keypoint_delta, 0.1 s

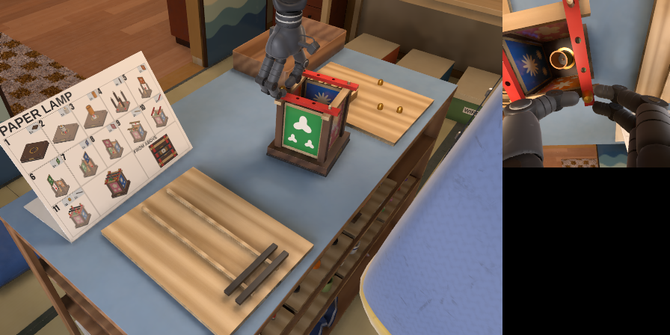R 84 585 928, -1 100 1, -69 0 -72, 21, tips 0 -23 159, 15 21 160, -15 21 160. Base. Camera 797, 0 68 74, 100 0 0

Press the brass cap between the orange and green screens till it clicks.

R494485495504501502498501496t500500500i500501500m500500500 B500500500
